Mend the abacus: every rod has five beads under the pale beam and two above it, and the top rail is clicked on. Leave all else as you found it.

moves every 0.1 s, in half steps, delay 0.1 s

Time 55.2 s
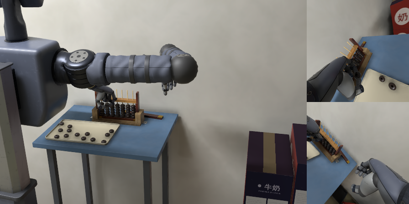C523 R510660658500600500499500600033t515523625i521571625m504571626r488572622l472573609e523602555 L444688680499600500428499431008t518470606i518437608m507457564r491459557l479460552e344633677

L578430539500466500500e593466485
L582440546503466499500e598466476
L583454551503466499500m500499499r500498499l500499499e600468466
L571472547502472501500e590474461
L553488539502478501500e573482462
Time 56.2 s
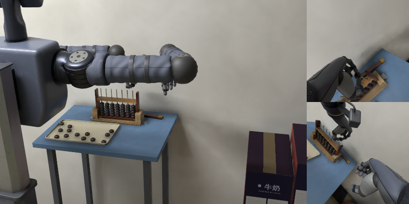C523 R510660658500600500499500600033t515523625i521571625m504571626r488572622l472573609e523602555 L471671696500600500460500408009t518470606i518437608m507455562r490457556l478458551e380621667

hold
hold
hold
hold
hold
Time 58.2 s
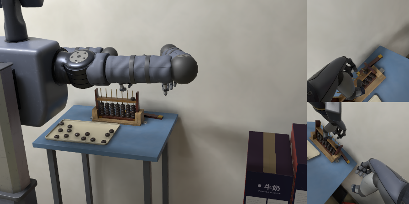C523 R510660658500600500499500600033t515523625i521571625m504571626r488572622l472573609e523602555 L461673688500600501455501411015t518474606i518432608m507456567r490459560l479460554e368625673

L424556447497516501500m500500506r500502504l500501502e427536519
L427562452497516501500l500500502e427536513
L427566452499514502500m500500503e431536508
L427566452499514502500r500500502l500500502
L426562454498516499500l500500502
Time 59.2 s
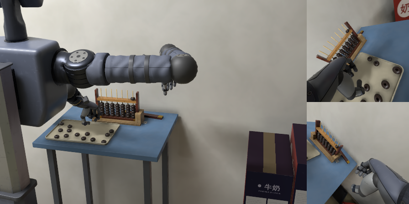C523 R510660658500600500499500600033t515523625i521571625m504571626r488572622l472573609e523602555 L424704663500600501433500426015t518474606i518432608m507456574r490460566l479461559e334641674

L477520487498504499500
hold
L500500500
hold
L500504500
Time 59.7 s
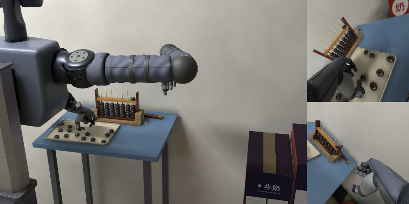C523 R510660658500600500499500600033t515523625i521571625m504571626r488572622l472573609e523602555 L420708661500600500431500428015t518474606i518432608m507456574r490460566l479461560e329643673

L500526500
L498548499
L498546499
L500532500
L500514500
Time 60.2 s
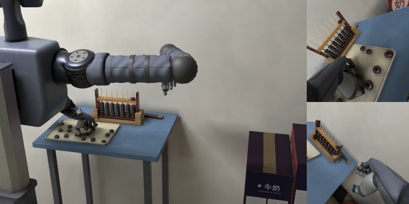C523 R510660658500600500499500600033t515523625i521571625m504571626r488572622l472573609e523602555 L420716661500600500431500428015t518474606i518432608m507456574r490460566l479461560e329647671

hold
Lt500495500i500504501
hold
hold
Lt500501500i500500501
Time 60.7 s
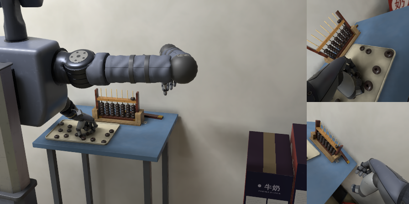C523 R510660658500600500499500600033t515523625i521571625m504571626r488572622l472573609e523602555 L420717661501600500431500428011t517471606i518435607m507456574r490460566l479461560e329648671

Lt500499499i500502499r500500499l500500499
Lt500496498i501505498m500500497r500500497l500500497
Lt500493497i501507497
L498504499m500500497r500500497
L500488500t501494498i501507498m500500497r500500497l501499498
L502458501m500500497l501499498e506476514
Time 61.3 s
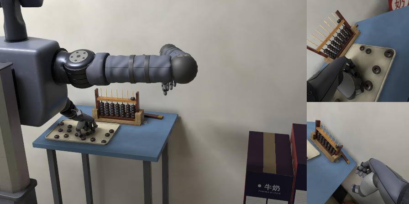C523 R510660658500600500499500600033t515523625i521571625m504571626r488572622l472573609e523602555 L420717661500600500431500428009t517470605i518436606m507456571r490460563l479460557e329648671

L519434512502498501500t501494498m500500497r500500497l501499498e518464522
L544428528502494501500t501493498i501507498m500500497r500500497l500500498e540464521
L562430538499490502500e555466517
L571434543499488502500m500500497r500499497l500500498e564468511
R500500500 L572436545500486500500e565468507
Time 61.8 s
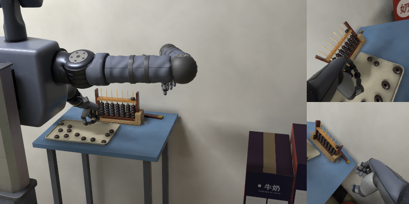C523 R510660658500600500499500600033t515523625i521571625m504571626r488572622l472573609e523602555 L430700667499600500435500424009t518470606i518436607m507456566r491460559l479460553e340638675

L570436545501484498500m500500497l500499498e566468504
L569436542500484500500e569468500
L571438543500486500500m500499498r499499499e570466497
L572438545500486500500
L569438547503484499500
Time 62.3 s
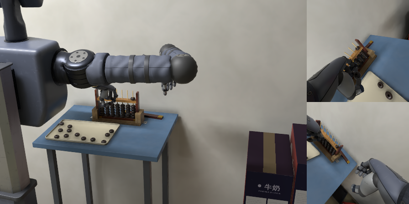C523 R510660658500600500499500600033t515523625i521571625m504571626r488572622l472573609e523602555 L447685678499600500445499416009t518470606i518436608m507456563r490459557l479459551e355631676

L571446549503484499500r500498499
L573456554500486500500
L567472554500486500500
L555486546501490498500
L534496532503494499500
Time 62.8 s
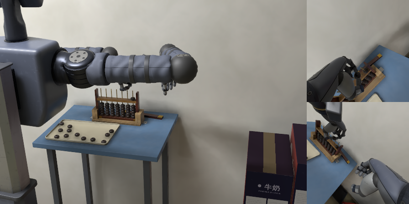C523 R510660658500600500499500600033t515523625i521571625m504571626r488572622l472573609e523602555 L468672693499600499458499409009t518470606i518436608m507455562r490457556l478459551e378622668

L514498517
hold
hold
L498500499501500498500
hold
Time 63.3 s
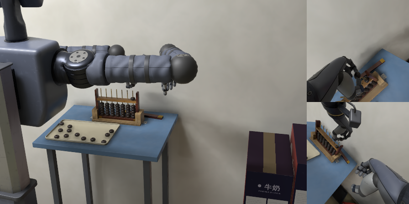C523 R510660658500600500499500600033t515523625i521571625m504571626r488572622l472573609e523602555 L471671696499600500460500408009t518470606i518436608m507455562r490457556l478459551e380622667

hold
L497516501
L497530503e501508498
L497532503
L499528502t500495498i501506497
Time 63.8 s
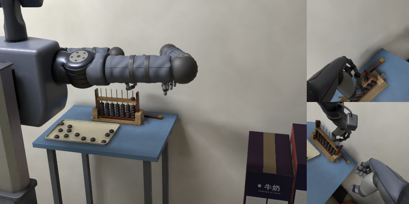C523 R510660658500600500499500600033t515523625i521571625m504571626r488572622l472573609e523602555 L471674696500600500460500408009t518470606i518436608m507455562r490457556l478459551e380623666

L500526500t500498499i500502499
L498522499t500501500i500499500
L498514499t500503500i500498500
L500502500t500504500i500497500
L500472500
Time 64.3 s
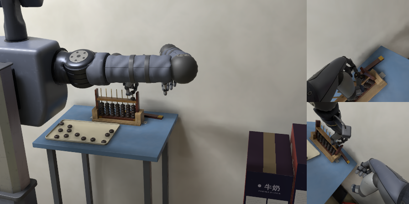C523 R510660658500600500499500600033t515523625i521571625m504571626r488572622l472573609e523602555 L471681696500600500460500408011t518471606i518435608m507455562r490457556l478459551e380626665

L495446496m500500501r500501501l500500501
L470452474500502500500m500501505r500502504l500500503
L443478453500506500500m500502507l500501503e438496539
L425508445500508500500m500501508r500502506l501502505
L418530447497510501500m500500506r500500504l500501503
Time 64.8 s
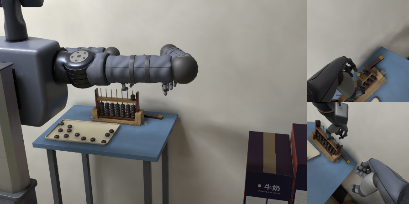C523 R510660658500600500499500600033t515523625i521571625m504571626r488572622l472573609e523602555 L465672691500600501458501409015t518474606i518432608m507456567r490459559l478459553e373623671

L419546450497510501500m500500505r500500503l500500503
L422552455499510502500r500500502l500500502
L423556457499510502500r500500502
L423556459497510501500r500500502e429526507
L421556459498510499500r500500502l500500501e430524503
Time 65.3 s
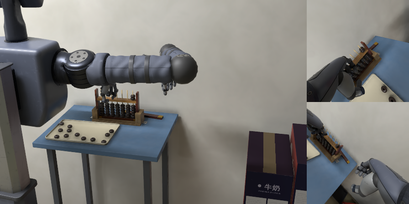C523 R510660658500600500499500600033t515523625i521571625m504571626r488572622l472573609e523602555 L444683678500600501450501413015t518474606i518432608m507457574r490459564l478460558e352632676

L421554459500510500500
L421554457499508502500
L423554457499508502500
L425554458500510500500l501501501
L426552461500510500500e433518488
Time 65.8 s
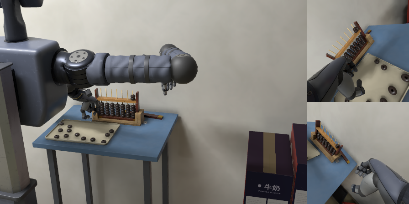C523 R510660658500600500499500600033t515523625i521571625m504571626r488572622l472573609e523602555 L423698667500600500443500418015t518474606i518432608m507457574r490459566l478460559e333639675

L437542468498508499500e445510489
L453530475498506499500
L475516486
L493506496
hold
